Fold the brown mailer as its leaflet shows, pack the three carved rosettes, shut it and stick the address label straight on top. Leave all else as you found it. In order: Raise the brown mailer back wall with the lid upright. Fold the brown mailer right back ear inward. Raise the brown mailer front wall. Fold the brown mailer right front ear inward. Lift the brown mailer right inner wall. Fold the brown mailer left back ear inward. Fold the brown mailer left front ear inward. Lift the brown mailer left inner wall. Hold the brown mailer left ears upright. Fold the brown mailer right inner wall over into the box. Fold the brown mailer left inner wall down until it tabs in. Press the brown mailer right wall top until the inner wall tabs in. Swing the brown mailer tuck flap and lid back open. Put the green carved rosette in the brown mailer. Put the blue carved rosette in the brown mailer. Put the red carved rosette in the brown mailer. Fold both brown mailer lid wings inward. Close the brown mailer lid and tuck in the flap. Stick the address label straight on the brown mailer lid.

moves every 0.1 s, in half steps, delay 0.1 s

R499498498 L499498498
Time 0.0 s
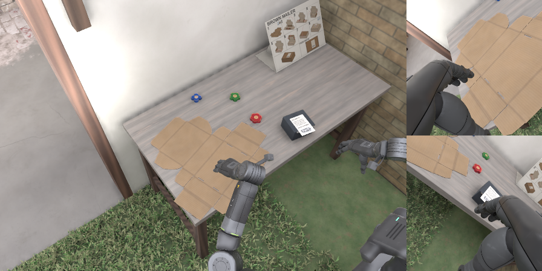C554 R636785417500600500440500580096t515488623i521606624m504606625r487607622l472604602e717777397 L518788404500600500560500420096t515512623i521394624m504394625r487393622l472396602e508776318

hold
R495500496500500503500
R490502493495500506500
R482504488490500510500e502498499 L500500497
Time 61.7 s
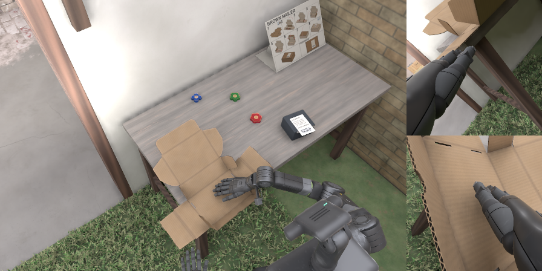C554 R526849410502600500401501515030t556604574i527643597m504653602r482645597l460623585e623825400 L480866331496589545509545411030t556396575i527356597m504346602r482355597l460377585e529827228

L459532566506498501500
L453504573
L464468550500502500500
L480442520498504501500e467506512
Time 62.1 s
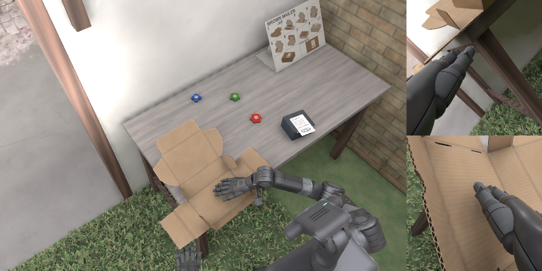C554 R526849410501600500401501515030t556604574i527643597m504653602r482645597l460623585e623825400 L473869344495588547509547412030t556396575i527356597m504346602r482355597l460377585e519835237

L491426504498508501500
L496422505497510500500
L503424505494516499500
L508424501493522500500
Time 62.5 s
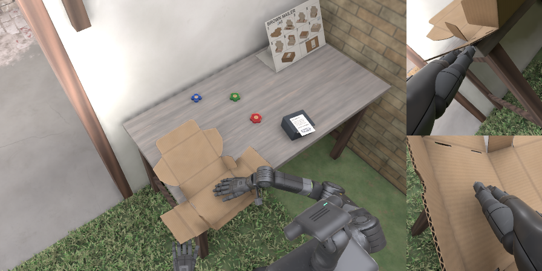C554 R526849410501600500401501515030t556604574i527643597m504653602r482645597l460623585e623825400 L472854344498589545503545411029t556396575i526358598m504347602r482355597l460377585e511833236

Rm502490510 L517428500491528501500
L520430503490530500500i501498498
L520434518488532501500
Rm501490510 L516438533488534501500i502498497
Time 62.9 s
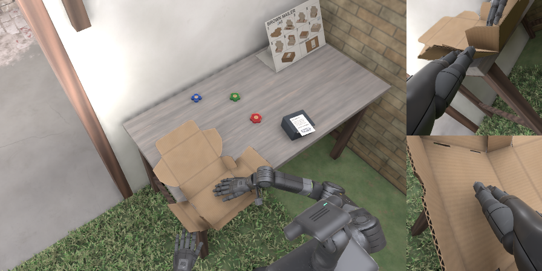C554 R526849410501600500401501515029t556604574i527643597m505653602r482645597l460623585e623825400 L475840345506592538485539409029t556396575i525358598m504347602r482355597l460377585e494827237

L523446545490532503500i502498497e393474557
L532456551490528503500e407478566
L542466556490524503500
L540478550490518503500i502498498
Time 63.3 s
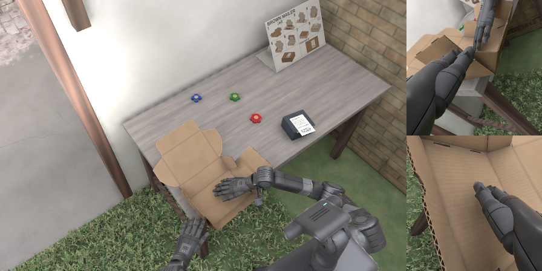C554 R526849410501600501401501515029t556604574i527643597m505653603r482645597l460623585e623825400 L481831354511595529466531411030t556396575i526357597m504347602r482355597l460377585e474822249

Rm500491509 L510498510496500501500
L477512467504484499500
L457524440506474498500
L453530438504474499500
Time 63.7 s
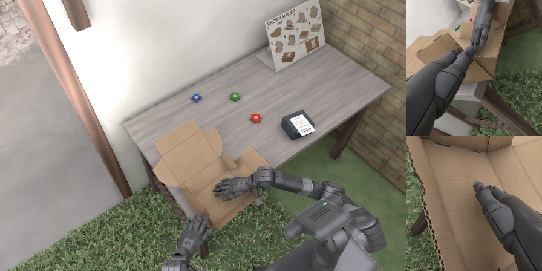C554 R526849410501600500401501515029t556604574i527643597m504653603r482645597l460623585e623825400 L479832351509595529471531409030t556396575i528355595m504347602r482355597l460377585e477822245

L454538439500476500500i500501501
L460538440498478501500
L480524441496488501500i499501501
Rm500492509 L501504443492500503500
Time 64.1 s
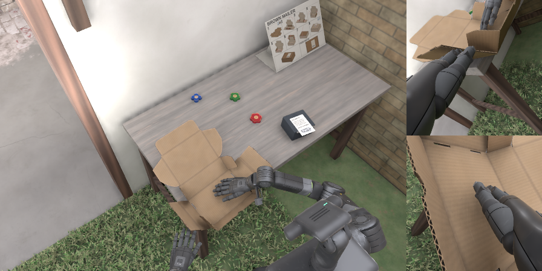C554 R526849410501600500401501515029t556604574i527643597m504653602r482645597l460623585e623825400 L472839339505595530485531406030t556396575i528356596m504347602r482355597l460377585e491823234

L513494442490508503500
Rm501491509 L516488450490508500500
Rm501492508 L517468476490514490500
L517446510492518479500
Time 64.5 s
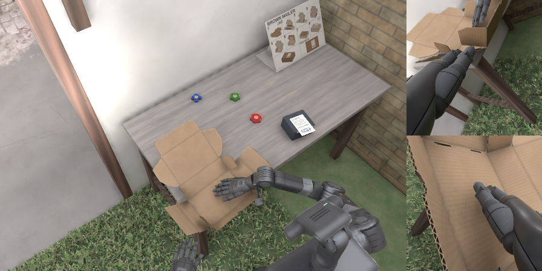C554 R526849410501600500401501515030t556604574i527643597m504654602r482645597l460623585e623825400 L475836329508597524479525406030t556396575i527356596m504347602r482355597l460377585e493818228

L514438544495522472500
Rm500491509 L513448562496520471500
L509466582497518475500
Rm500491509 L506484594496514481500
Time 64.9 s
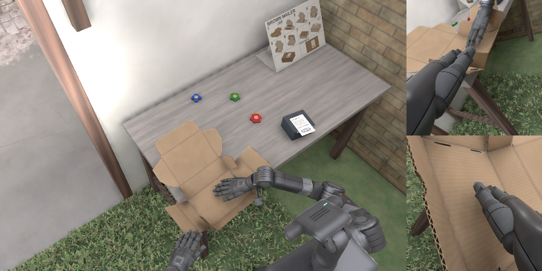C554 R526849410502600500401502515030t556604574i527643597m504654601r482645597l460623585e623825400 L478826337527594519471527408030t556396575i527356596m504347602r482355597l460377585e478814235

L501498598497510485500e417468584
Rm501490509 L499504599498508487500e437488591
L500504600501508487500e458516603
L500504603501508487500e475536613
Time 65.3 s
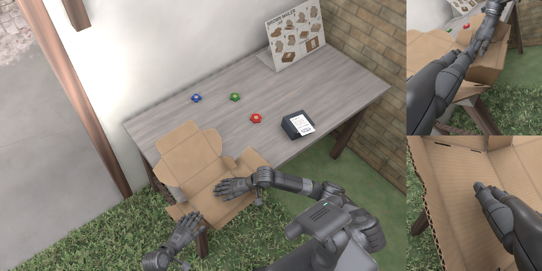C554 R526849410502600500401502515030t556604574i527643597m504653601r482645597l460623585e623825400 L479825359539591513467528410030t556396575i527356596m504347602r482355597l460377585e458808257

Rm500491509 L502504602501508487500
Rm500492509 L503504604501508487500
L504504603499508488500
Rm500491510 L503504604499508488500
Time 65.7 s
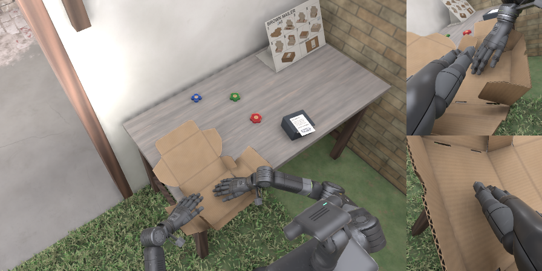C554 R526849410502600500401502515030t556604574i527643597m504654601r482645597l460623585e623825400 L479826379548587510464530412030t556396575i527356596m504347602r482355597l460377585e457816282

Rm500490511 L502510602499508488500
L500516600500508490500
L497530593500506493500
L496542584
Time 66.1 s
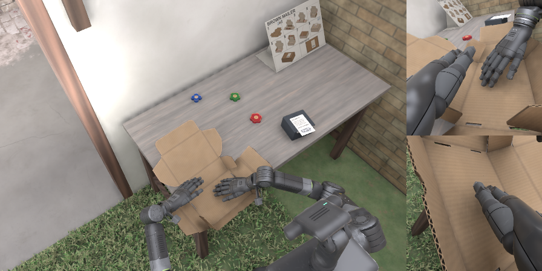C554 R526849410501600500401501515030t556604574i527643597m504654602r482645597l460623585e623825400 L479829398555583506461532414030t556396575i527356596m504347602r482355597l460377585e461818304

L498536553
L500516524
hold
hold
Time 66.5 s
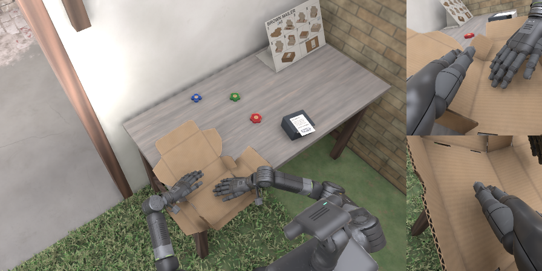C554 R526849410501600500401501515030t556604574i527643597m504654602r482645597l460623585e623825400 L479834405555583506461532414030t556396575i527356596m504347602r482355597l460377585e463818311

Rm500491509
hold
hold
Rm500490509 L499500498
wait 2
Rm500489510
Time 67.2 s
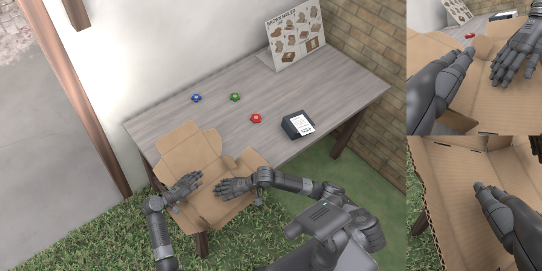C554 R526849410501600500401501515030t556604574i527643597m504653601r482645597l460623585e623825400 L479834405555583507461532414030t556396575i527356596m504347602r482355597l460377585e463818311

Rm500490510
Rm500491510
L500502497
Rm500489511 L504508495500498500500
Rm500490511 L506512491
L507516490500498500500
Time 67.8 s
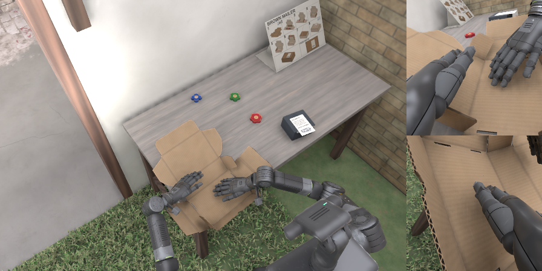C554 R526849410501600500401501515030t556604574i527643597m505653602r482645597l460623585e623825400 L479835404555583507462532413030t556396575i527356596m504347602r482355597l460377585e463819309

L507516490
Rm500489510 L509516491
Rm500489511 L510510490
Rm500490510 L515502487
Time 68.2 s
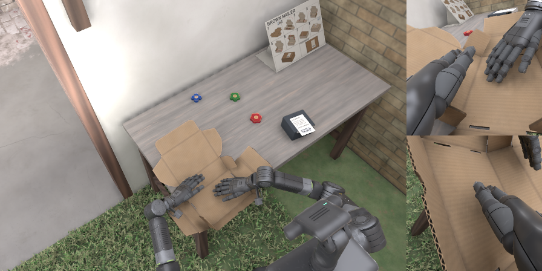C554 R526849410501600500401501515030t556604574i527643597m505653602r482645597l460623585e623825400 L481838403555583507462532413030t556396575i527356596m504347602r482355597l460377585e464820307

Rm500490509 L520498480502502499500
Rm500490509 L524496475502506496500
L525496473503512493500
L525498470504516492500
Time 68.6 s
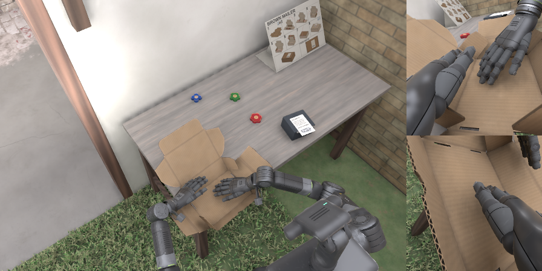C554 R526849410501600500401501515030t556604574i527643597m504653602r482645597l460623585e623825400 L485837398556582507460534415030t556396575i527356596m504347602r482355597l460377585e464822303

Rm499489511 L524500468506518491500
L523502467506520491500
L521504468506520491500
Rm500489511 L521508468506522491500l501501501
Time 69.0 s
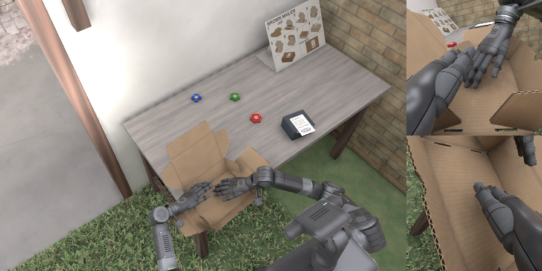C554 R526849410501600500401501515030t556604574i527643597m504653602r482645597l460623585e623825400 L489837392561579503452540422030t556396575i527356596m504347602r482355597l460377585e465824301

L520510469503520490500
L516510471503518490500
L513512474504516492500
L511512477504512495500
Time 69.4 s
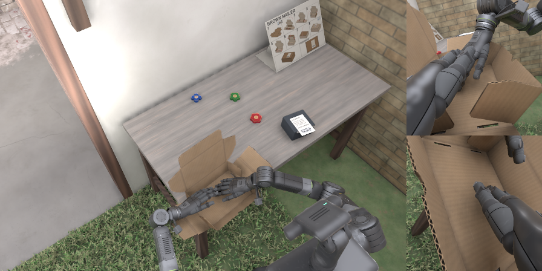C554 R526849410501600500401501515030t556604574i527643597m504653602r482645597l460623585e623825400 L492838386565576498445546431030t556396575i527356596m504347602r482355597l461378586e467826300

R506502501 L508510484500508497500
R508484504499496491500 Ll500499499
R513462505497494492500 Ll499499499
R522438504496494498500 L502502499499500498500
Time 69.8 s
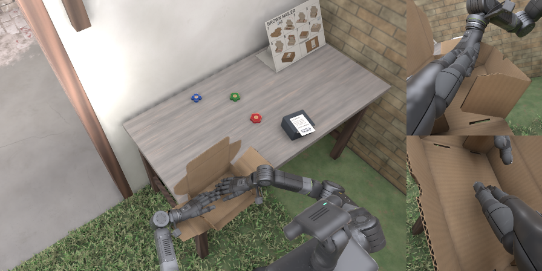C554 R527846411504600500401504513026t556604574i527643597m504645610r482645597l460623585e622823402 L493839384566575496443547433030t556396575i527356596m504347602r482355597l460377585e467826299

R527430500496494508500m500502499
R529442496492490520500m500508492
R528464495489486530500m500508492
R527478496490486534500m500506494
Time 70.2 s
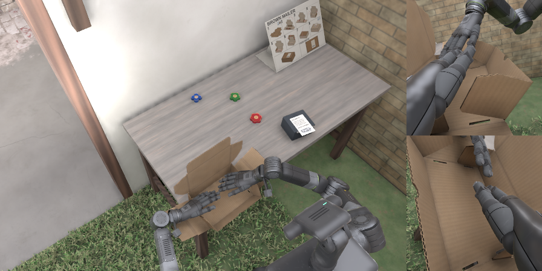C554 R532835410492600495401492506028t556604574i527643597m504650605r482645597l460623585e630821403 L493839384566575497443547433030t556396575i527356596m504347602r482355597l460377585e467826299

R524486495490486534500m500503497e557524469 Ll500501501
R524492495490486534500
R528502495489486533500 L500502500
R537514496491488529500
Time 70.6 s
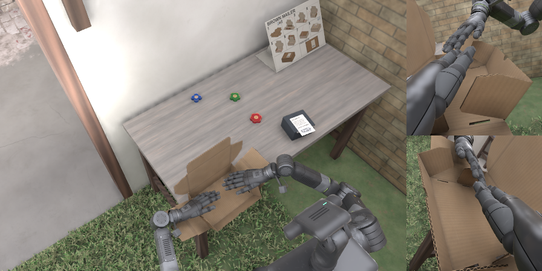C554 R536833409470594487405469498030t556604574i527643597m504653602r482645597l460623585e641826396 L493839384566575497443547433030t556396575i527356596m504347602r482355597l460378586e467826299

R537520496493492522500
R522514497497496512500
R506504498 Ll501500500
hold
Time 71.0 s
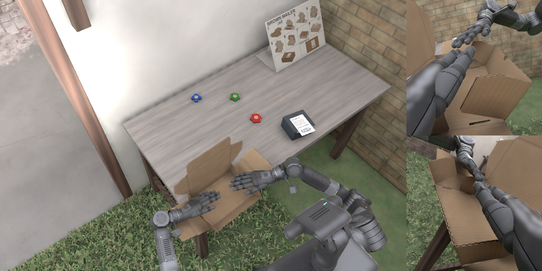C554 R541835408460590482409459495030t556604574i527643597m504653602r482645597l460623585e648828391 L493839384566575497443547433030t556396575i527356596m504347602r482355597l460378586e467826299

hold
R503508493499502498500 Ll500499499
R505514489
R508518487500504500500
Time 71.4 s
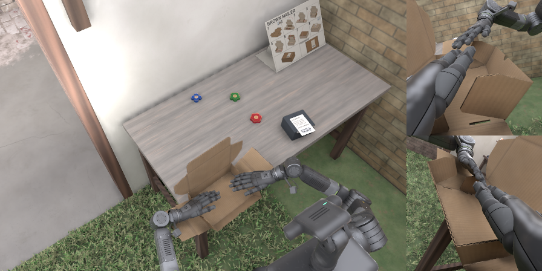C554 R541837407461590482409460496030t556604574i527643597m504653602r482645597l460623585e648828390 L493839384566575497443547433030t556396575i527356596m504347602r482355597l461377585e467826299

R507518490
R504522492 Ll499500500
R499522496
R493518500 Ll499501501
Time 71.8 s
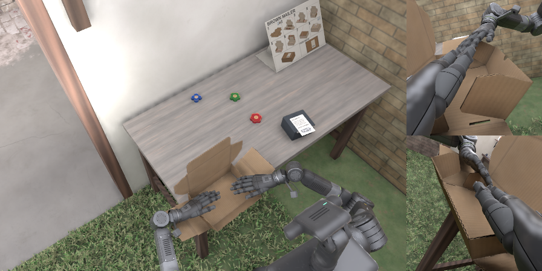C554 R542841406460590483409459497030t556604574i527643597m504653602r482645597l460623585e650830388 L493839384566575497443547433030t556396575i527356596m504347602r482355597l460376584e467826299

R487510507500498500500 Ll500501501
R484508509498494501500
R481508508498492501500
R481510508498492501500
